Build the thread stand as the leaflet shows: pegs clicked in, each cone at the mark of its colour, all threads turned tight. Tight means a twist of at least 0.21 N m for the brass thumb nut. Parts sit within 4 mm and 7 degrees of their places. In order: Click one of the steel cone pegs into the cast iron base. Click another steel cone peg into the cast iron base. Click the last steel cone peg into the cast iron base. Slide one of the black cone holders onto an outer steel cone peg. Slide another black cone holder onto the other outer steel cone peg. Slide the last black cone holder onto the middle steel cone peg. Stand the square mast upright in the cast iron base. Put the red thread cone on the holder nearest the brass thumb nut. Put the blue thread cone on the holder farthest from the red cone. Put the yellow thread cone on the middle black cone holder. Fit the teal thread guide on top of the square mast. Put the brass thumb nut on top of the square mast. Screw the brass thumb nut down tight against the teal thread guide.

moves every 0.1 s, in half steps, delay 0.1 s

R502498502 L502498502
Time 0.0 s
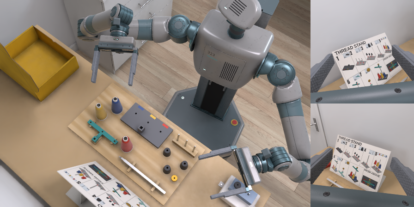C562 R460735392489529405402513515128e423777493 L543759314403507477477498597128e664818339

R502496502 L502496502
R502490502e500492498 L502488502e498492500
R502480502e500482498 L502480502e498482500
R502468502e500470498 L502468500e500470502
R502456502e500462498 L502458502e500460502
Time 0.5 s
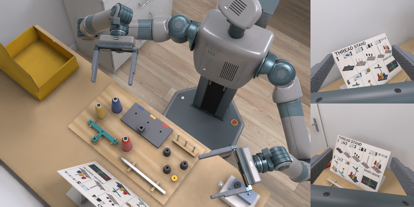C562 R460734392489529405402513515128e423775493 L543757314403507477477498597128e664816339

R502446502e500452496 L502448502e500450500
R502438502e500444492 L502438502e496444496
R502434502e498440488 L502432502e494440494
R502434502e500440490 L502434500e496440494
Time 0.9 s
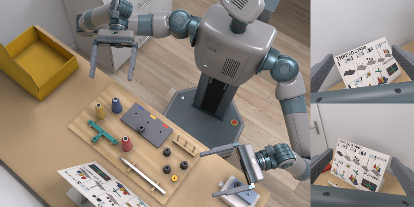C562 R460725392489529405402513515128e423767493 L543749314403507477477498597128e664808339

R504440502e500444494 L502440500e498444498
R504444502e500448498 L504444502e500446500
R504444502e500448498 L504444502e498448500
R502446502e500450498 L502446502e498450500
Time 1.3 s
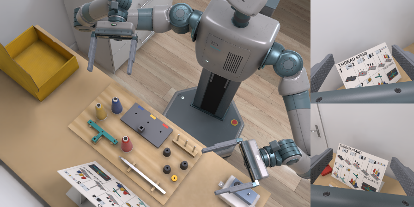C562 R460715392489529405402513515128e423757492 L543739314403507477477498597128e663798338

R502446502e500450496 L502446502e498450500
R502448502e500452498 L502448502e498450500
R502448502e500452498 L502448502e500452500
R502448502e500454498 L502450502e500452500
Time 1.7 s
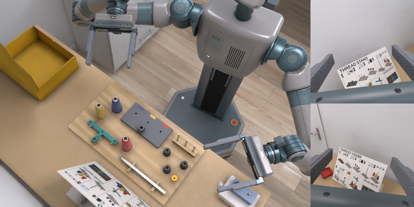C562 R460706392489529405402513515128e422748492 L543730314403507477477498597128e663789338

R502450502e500454498 L502450502e498452502
R502446502e500450498 L502448502e498450502
R504444502e500448498 L502444502e498448500
R502446502e500450498 L502446502e500448500
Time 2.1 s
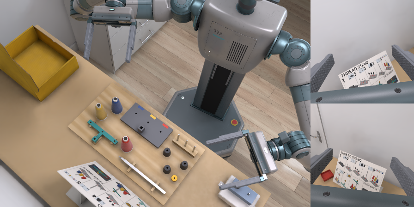C562 R460697392489529405402513515128e423740492 L543721314403507477477498597128e663781338

R502446502e500450496 L502446502e500448500
R502446502e500452498 L502448502e500450500
R502446502e500450496 L502446502e498450500
R504446502e500450496 L504444502e498450500
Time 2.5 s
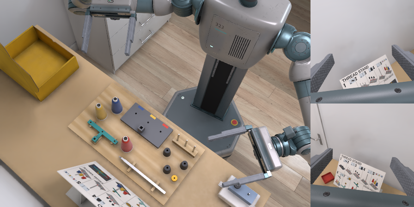C562 R460687392489529405402513515128e423728492 L543711314403507477477498597128e664769338

R502444502e500450496 L504444502e498448500
R504446502e500450498 L502446502e498448500
R502446502e500450498 L502448502e498450500
R504448502e500452498 L502448502e498450500
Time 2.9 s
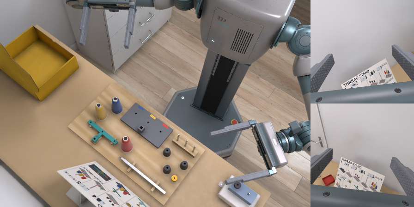C562 R460679392489529405402513515128e423721492 L543703314403507477477498597128e663762338

R502448502e500452498 L502448502e498452502
R502454502e502456504 L502454502e502454504
R502462502e502464506 L502462502e502462506
R502474502e502476504 L504474502e502474504
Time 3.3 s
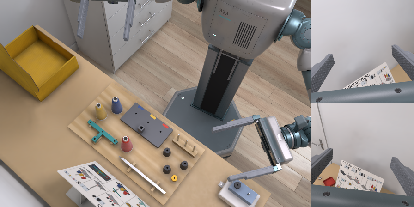C562 R460670392489529405402513515128e423713492 L543694314403507477477498597128e663754339

Le500486502
hold
hold
hold
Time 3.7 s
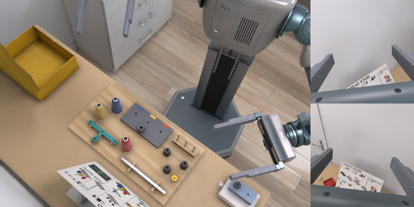C562 R460668392489529405402513515128e423709493 L543692314403507477477498597128e664750339

hold
hold
L502512510500502498460
L501532518498506494460
L497564532498512488460
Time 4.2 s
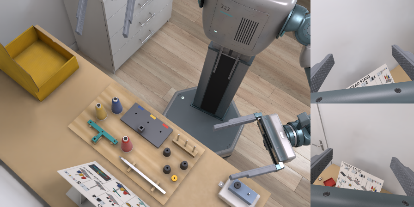C562 R460668392489529405402513515128e423709493 L543692314403507477477498597123e664750339

L498588544495516484460
L498612556495522478460
L498622560493526474470
L498628562491528470500
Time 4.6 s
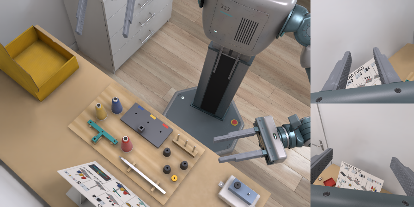C562 R460668392489529405402513515128e423709493 L542706321402515485485501599048e669754343

L498630562491530468500
L500630562493530466500
L500630562493530466500
L500628562493532466500
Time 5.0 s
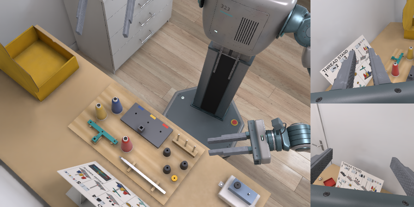C562 R460667392489529405402513515128e423709493 L542728331405532500503508600028e673755346

L502626560491532466500
L504624560491532466500
L504624560491532466500
L504626560493532466500
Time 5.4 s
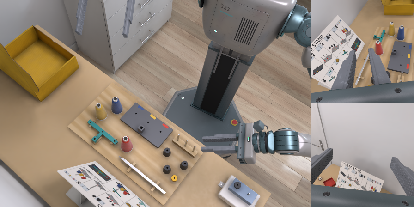C562 R460667392489529405402513515128e423709493 L541750341415550515523510597028e672756346

L504628560493532466500
L506628560491530466500
L506628560491530468500
L506626558491528468500
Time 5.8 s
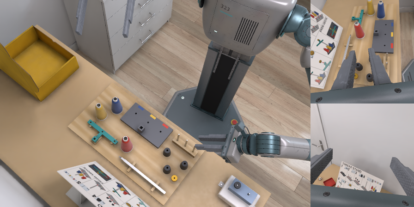C562 R460668392489529405402513515128e423709493 L541773351431567527542507590028e666759346

L504626556493526470500
L502620554493524474500
R504498502 L498612550493520478500
L493586540495514484500
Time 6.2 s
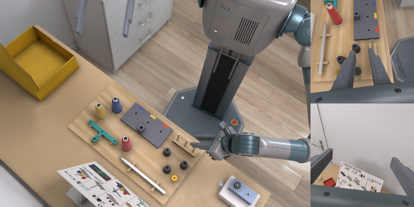C562 R460668392489529405402513515128e423709493 L542795361448579534557502582028e659764347

L491560528
L495532514
hold
hold
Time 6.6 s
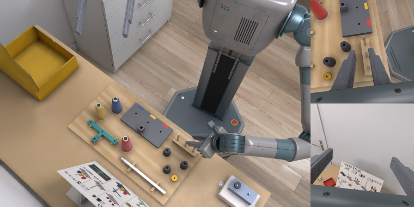C562 R460668392489529405402513515128e423709493 L540807366456583535562500578028e653768349

hold
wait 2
L504496502
hold
L504496502
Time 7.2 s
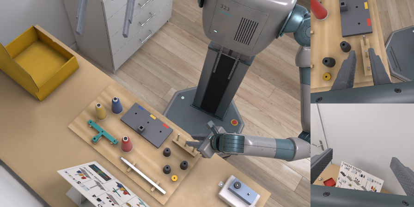C562 R460668392489529405402513515128e423709493 L540808366456583535562500578028e653768349

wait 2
L496506508
L489520518
L475542537500502500500
L466562547
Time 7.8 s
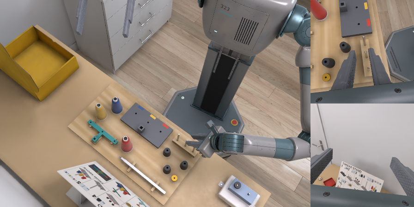C562 R460668392489529405402513515128e423709493 L539809367456583535562500578028e652769350

L456580554
L452592550498502500500
L456588544
L461576535
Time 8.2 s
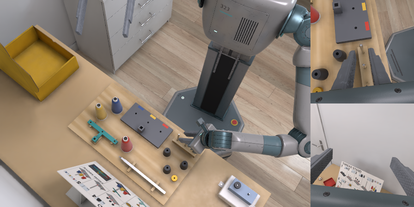C562 R460668392489529405402513515128e423709493 L532821375457583536563499577028e646776355

L473556525
L483540519
L490522510
hold
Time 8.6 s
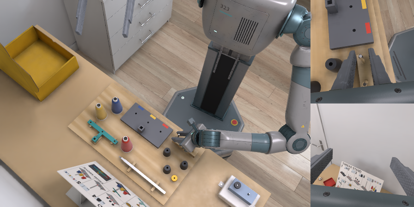C562 R460668392489529405402513515128e423709493 L526833381457583536564500577028e640781360

hold
hold
L504496502500500500472
hold
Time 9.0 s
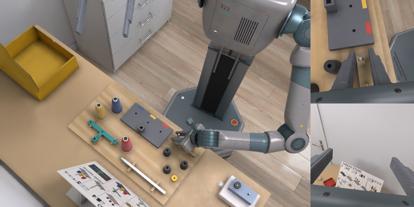C562 R460668392489529405402513515128e423709493 L525834381457583535564500577028e640781361

hold
hold
L502496502
L502482502
L502464502
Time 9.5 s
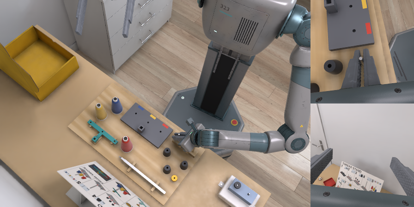C562 R460668392489529405402513515128e423709493 L525834381457583535564500577007e640781361

L494446504500494500500
L480440511500486500500
L455452526500474502500
L427472539502464504500
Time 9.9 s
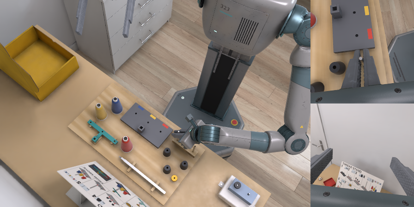C562 R460668392489529405402513515128e423709493 L523826382456583533560500580007e638780359

L414496547500458502500e432546565
L412510547500456500500
L431522537500466500500
L457526526500478500500
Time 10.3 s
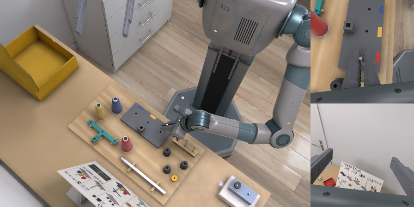C562 R460668393489529405402513515128e423709493 L507825390448583521537500593007e625788370

L480520511
L496510504
hold
hold
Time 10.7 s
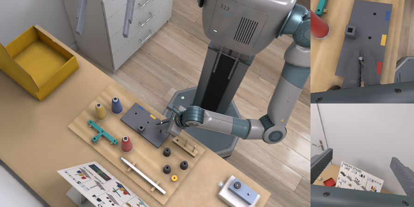C562 R460668392489529405402513515128e423709492 L505828391447583519533500594006e624789373

hold
hold
L500502500498500500500
L500506500
